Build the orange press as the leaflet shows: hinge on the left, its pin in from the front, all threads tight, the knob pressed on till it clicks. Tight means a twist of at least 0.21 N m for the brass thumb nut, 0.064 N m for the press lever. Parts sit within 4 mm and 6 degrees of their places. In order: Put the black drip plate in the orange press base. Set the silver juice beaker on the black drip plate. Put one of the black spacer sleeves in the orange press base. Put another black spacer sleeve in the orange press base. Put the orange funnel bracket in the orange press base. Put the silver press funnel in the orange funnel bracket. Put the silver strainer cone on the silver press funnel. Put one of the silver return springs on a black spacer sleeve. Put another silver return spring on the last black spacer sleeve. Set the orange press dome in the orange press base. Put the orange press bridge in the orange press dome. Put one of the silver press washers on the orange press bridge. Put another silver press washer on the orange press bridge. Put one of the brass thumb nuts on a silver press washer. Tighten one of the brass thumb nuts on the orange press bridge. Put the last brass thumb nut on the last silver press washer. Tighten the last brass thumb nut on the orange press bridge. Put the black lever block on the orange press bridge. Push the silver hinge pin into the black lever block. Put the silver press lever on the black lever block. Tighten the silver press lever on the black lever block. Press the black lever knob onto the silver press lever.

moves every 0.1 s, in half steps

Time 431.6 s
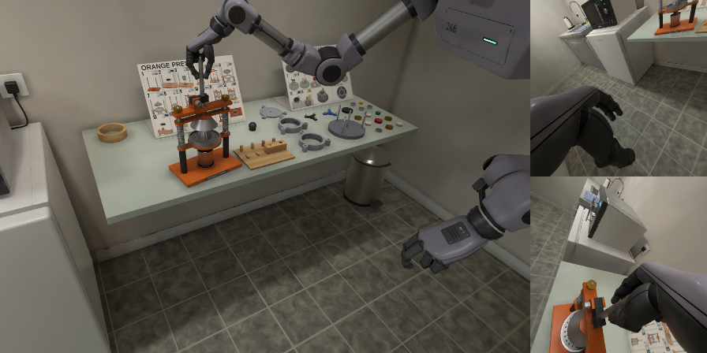C536 R457586503500600500400500504009t515532625i521558626m505554626r489540566l473538559e554574500 L596632369511598518599488508060t515491624i524416625m505416626r489460566l473463560e693573377

R500500500500580500500t502515495i499491497m500495496r500500497l500500498
R500500498500600500500t502522492i499488496m500492495
R498500500502606500500t503523491i499488495m500491495r500500497l500500497
R498498500502604500500t505524490i499487495m500490495r500500497
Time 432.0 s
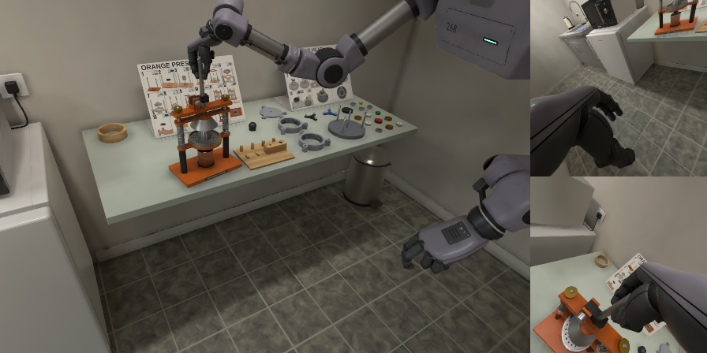C536 R457587503500600499428501570004t511535624i521556625m505554625r489540563l473538557e551571487 L596632369511598518599488508060t515491624i524416625m505416626r489460566l473463560e693573378

R500498500502596500500t508525489i499487494m500489494r500500497l500500498
R500498502502560500500i499488495r500500497l500500498
Rt511525490r500500497l500500498
hold
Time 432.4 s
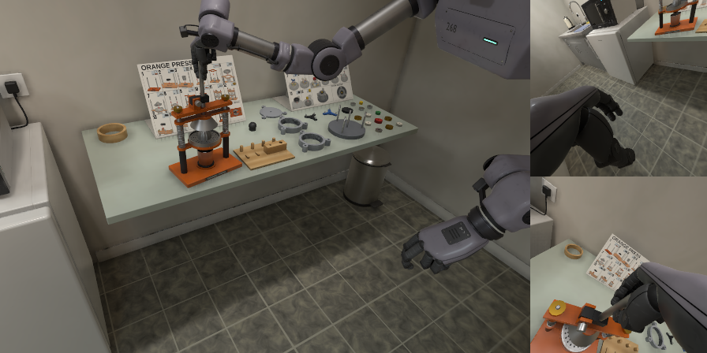C536 R457587503500600500457500590003t508536623i521554624m505554625r489540560l473538555e546564482 L596632369511598518599488508060t515491624i524416625m505416626r489460566l473463560e693573377

Rt513525490r500501497l500501498
R500498500500502500500t510519493i499492497m500491495
Rt504507498i500497499m500497498r500500501l500499500
Rt500499500i500501500m500501500l500499501
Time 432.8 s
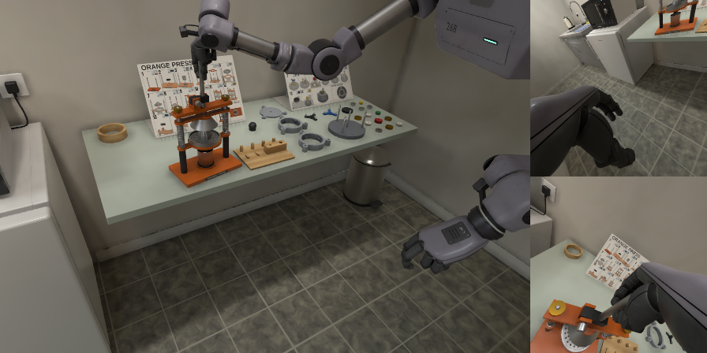C536 R457587503500600500457500590005t508535623i521555625m505554625r488540558l473538553e546564482 L596632369511598518599487508060t515491624i524416625m505416626r489460566l473463560e693573377

R500498502500502500500
Ri500501500m500501500
Rt501500500m500501500
Rt501498500i500503500m500503500
Rt503494500i501507500m500509500r500500502l500500502
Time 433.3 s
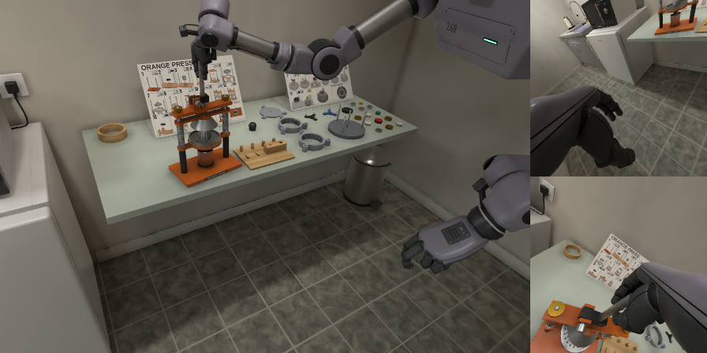C536 R457586503500600500458500591009t508533624i521557625m505556625r489540559l473538554e546563482 L596632369511598518599487508060t515491624i524416625m505416626r489460566l473463560e693573377

Rt505491500i501510500m500511500r500500504l500500504
Rt507492500r500500505l500500504
Rt504497501m500504501r500500504l500500503
R500488500i500502501m500503501r500500503l500500502
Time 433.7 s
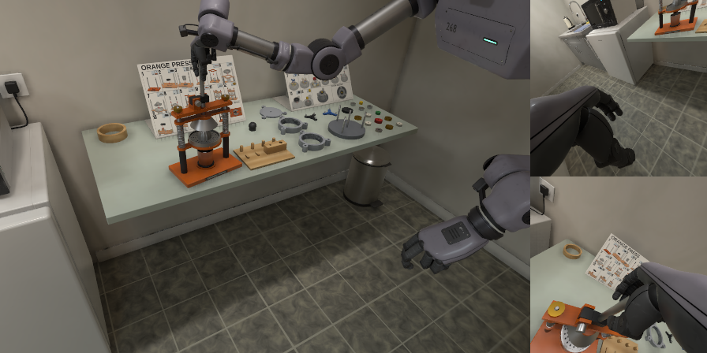C536 R457586503500600500458500591028t515524624i522567625m505566625r489540564l473537558e546563482 L596632369511598518599488508060t515491624i524416625m505416626r489460566l473463560e693573377

R500466500t500498500i500505500m500505500
R500448500t500494500i501508500m500508500
R500446500t500490500i501510500m500510500
R500446500t500489500i501511500m500511500
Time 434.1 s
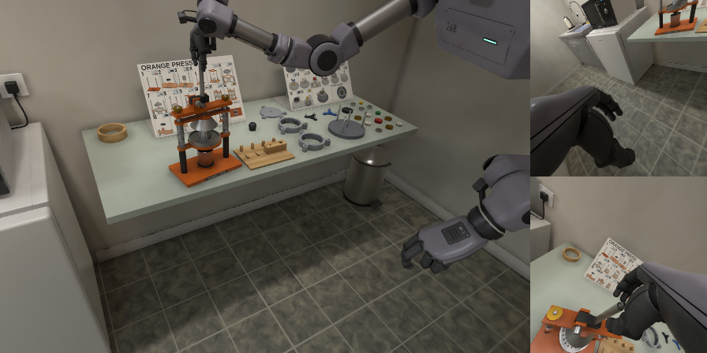C536 R457577503500600500458500591040t515519624i523574625m505574625r489540566l473537559e543560481 L596632369511598518599488508060t515491624i524416625m505416626r489460566l473463560e693573377

R498444500t500490500i501509500m500510500
R505456511500496498500t500494500
R519480532498488498500m500503500
R529514551498482500500
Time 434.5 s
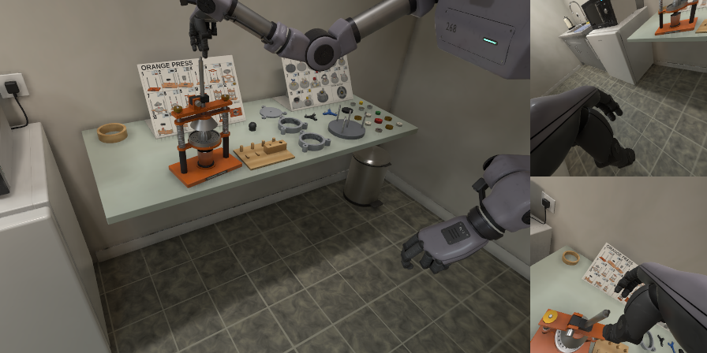C536 R459568506500600500455501589058t515510624i524583625m505584625r489540566l473537559e542559483 L596632369511598518599488508060t515491624i524416625m505416626r489460566l473463560e693573377

R534548567498480500500
R534572571500482498500
R533582573500484498500
R532582571500486500500
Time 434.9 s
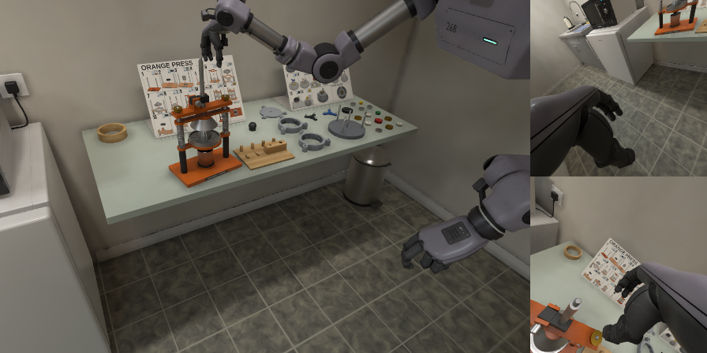C536 R466582521501600499443501582059t515510624i524583625m505584625r489540566l473537559e551571497 L596632369511598518599487508060t515491624i524416625m505416626r489460566l473463560e693573377

R532582569502486500500
R532584569502486500500
R530582569500486500500
R530582569500486500500
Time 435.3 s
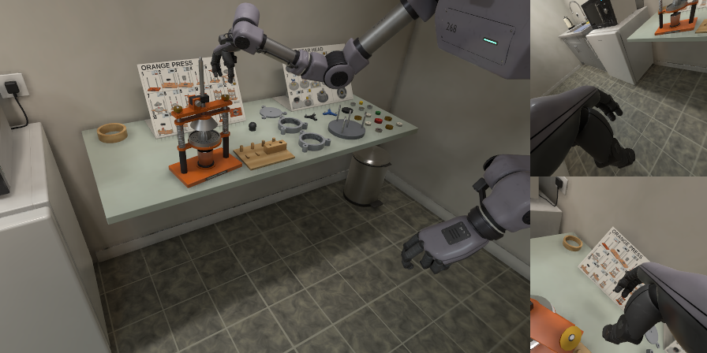C536 R472599535501600500434501575059t515510624i524583625m505584625r489540566l473537559e564580513 L596632369511598518599487508060t515491624i524416625m505416626r489460566l473463560e693573377

R532584571500486500500
R532584569500486500500
R532584571500486500500
R532582569500488500500
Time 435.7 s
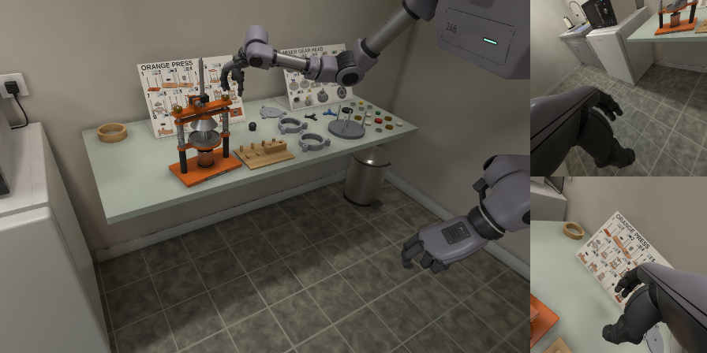C536 R479617551502600500427501568059t515510624i524583625m505584625r489540566l473537559e577582527 L596632369511598518599487508060t515491624i524416625m505416626r489460566l473463560e693573377

R532582569498488500500
R534582569498486502500
R534580567500486502500
R538584570500486502500
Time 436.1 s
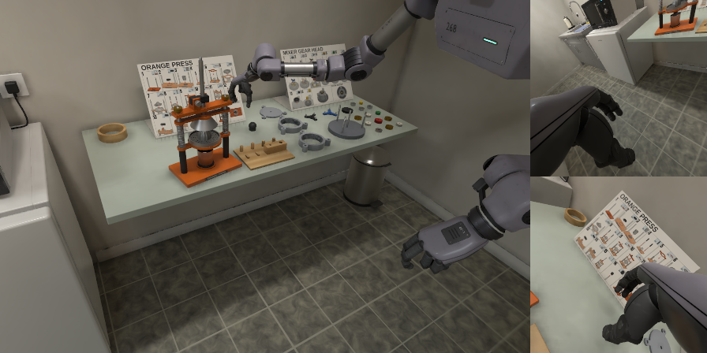C536 R486635565503600500420502560059t515510624i524583625m505584625r489540566l473537559e585581537 L596632369511598518599488508060t515491624i524416625m505416626r489460566l473463560e693573377

R538580568500486502500
R536574564500488502500
R535568559502490502500
R530558549502492502500
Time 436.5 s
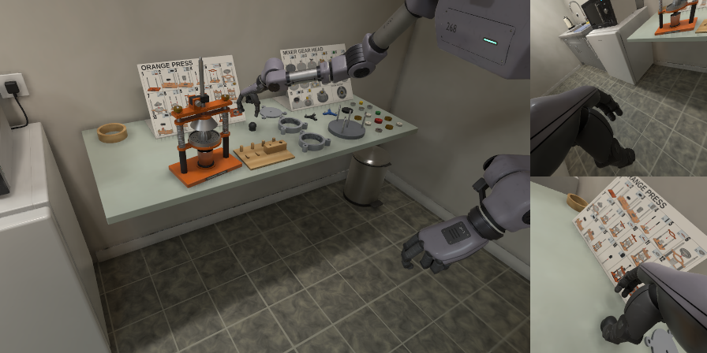C536 R494651579502600500415502552059t515510624i524583625m505584625r489540566l473537559e588579540 L596632369511598518599488508060t515491624i524416625m505416626r489460566l473463560e693573377

R525546538502494502500
R516530524502496502500
R507512511
hold
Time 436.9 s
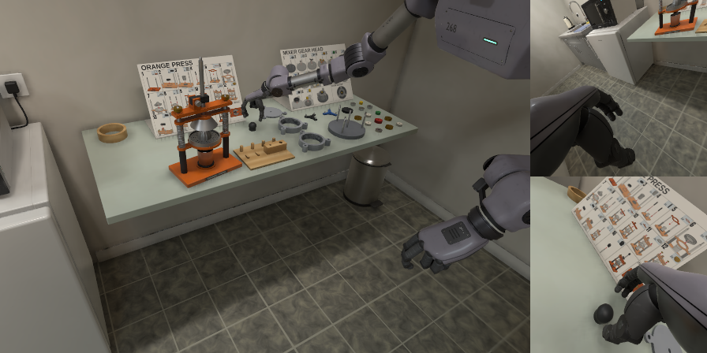C536 R497658585500600500413500550059t515510624i524583625m505584625r489540566l473537559e587579540 L596632369511598518599488508060t515491624i524416625m505416626r489460566l473463560e693573377

R500500500500500500500
hold
hold
R498516498t500504500i500496500m500497500
R498532496t500506500i499495500m500495500
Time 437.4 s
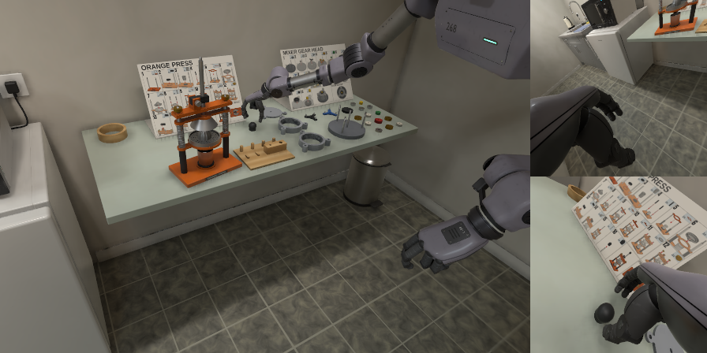C536 R497660585500600500413500549056t515511624i524581625m505582625r489540566l473537559e586579540 L596632369511598518599488508060t515491624i524416625m505416626r489460566l473463560e693573377

R497536494i499495500m500495500
R498530498t500505500i500495500m500495500
R500522500t500504500i500495500m500495500
R500516500500500500500t500504500i500495500m500495500
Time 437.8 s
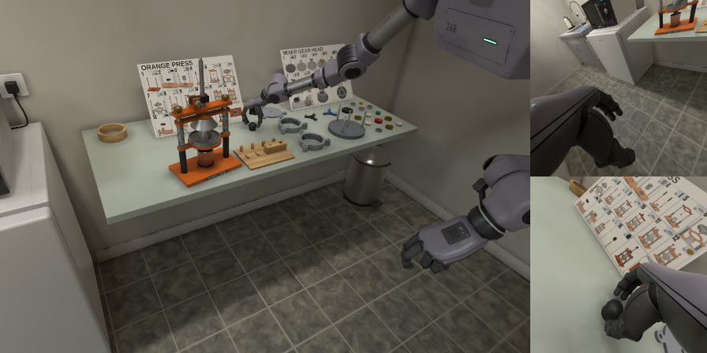C536 R497666584500600500413500550043t515517624i523575625m505576625r489540566l473537559e580579535 L596632369511598518599488508060t515491624i524416625m505416626r489460566l473463560e693573377

R500510500t500504500i500495500m500495500
Rt500504500i500495500m500495500
Rt500504500i500496500m500495500
Rt500504500i500496500m500495500
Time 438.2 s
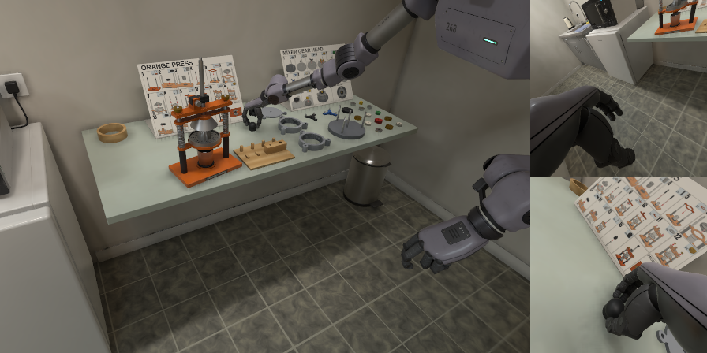C536 R497667584500600500413500550033t515522624i523570625m505570625r489540566l473537559e578579534 L596632369511598518599487508060t515491624i524416625m505416626r489460566l473463560e693573377

Rt500504500i500496500m500495500
Rt500501500i500495500m500495500
Rt500503500i500499500m500499500
Rt502517496i500494498m500493497r500500498l500500499
Rt503531490i499488496m500488494r500500497l500500497
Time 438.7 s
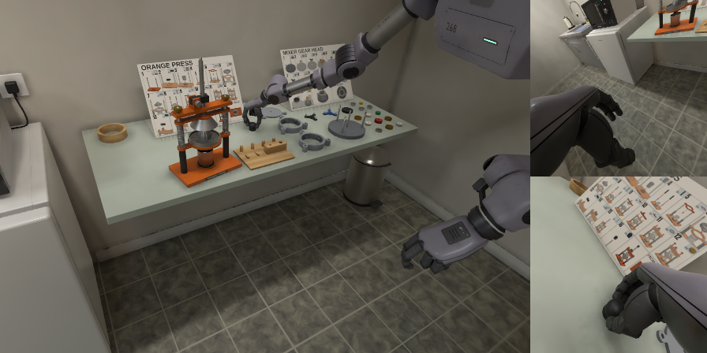C536 R497667584500600500413500549029t515524625i522567625m505567625r489540565l473537559e578579534 L596632369511598518599487508060t515491624i524416625m505416626r489460566l473463560e693573377

Rt504536486i499484495m500484493
Ri499484495m500484493r500500497
Ri499482495m500482493r500500497l500500498
R500494500i499482494l500500498
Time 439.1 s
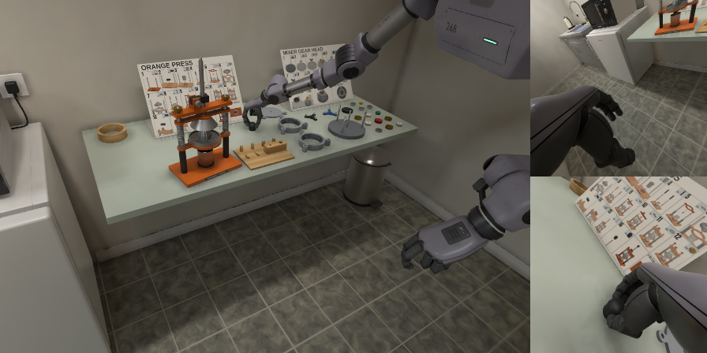C536 R497667584500600500413500550027t515526624i522567625m505567625r489540561l473537556e578579534 L596632369511598518599488508060t515491624i524416625m505416626r489460566l473463560e693573377

R498478500500498500500r500500497l500500498
R494458495500492500500l500500498
R488432483500480498500
R479414466500470498500m500482492r500501498l500501498
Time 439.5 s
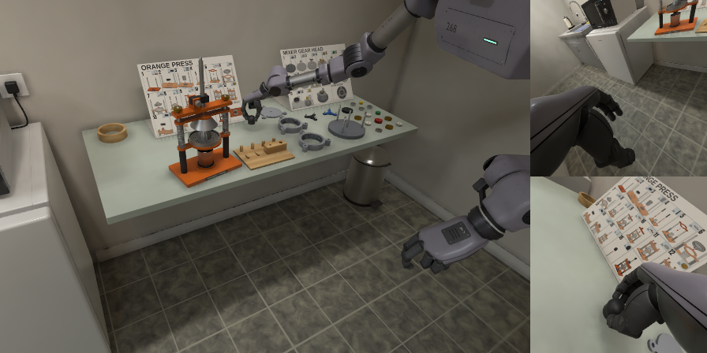C536 R495656582501600501409500541027t515526624i522567625m505567625r489540559l473537554e586579540 L596632369511598518599487508060t515491624i524416625m505416626r489460566l473463560e693573377

R474408453498466498500
R469406445498464498500
R467410441498466498500r500501499l500501499
R466408437498466498500
